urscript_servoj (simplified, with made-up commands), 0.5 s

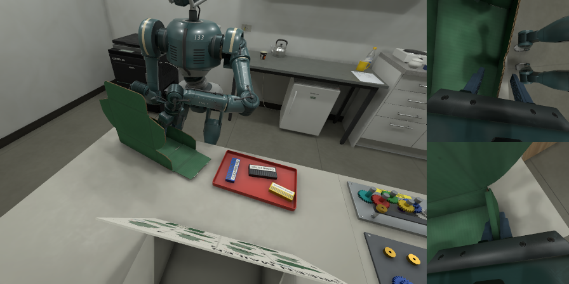R joints 8 -1 -18 119 -17 -98 30, 460 -171 829, 53 -16 -84, -31 -95 -2, 9. L joints 59 24 -69 101 74 -89 -38, 403 10 849, -10 -27 -96, -95 31 2, 57. Torso joints 369. Base. Camera 1065 363 1387, -76 -16 -63, -25 97 6
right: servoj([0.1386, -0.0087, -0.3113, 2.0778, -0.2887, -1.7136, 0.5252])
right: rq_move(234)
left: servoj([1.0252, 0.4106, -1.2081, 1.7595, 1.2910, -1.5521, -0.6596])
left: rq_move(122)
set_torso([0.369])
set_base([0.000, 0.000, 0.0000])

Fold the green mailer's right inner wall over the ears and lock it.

right: servoj([0.1353, 0.0149, -0.3082, 2.0812, -0.2338, -1.6840, 0.4757])
right: rq_move(255)
left: servoj([1.0800, 0.4900, -1.1073, 1.8850, 1.3572, -1.6284, -0.4389])
left: rq_move(24)
set_base([0.000, 0.000, -0.0002])
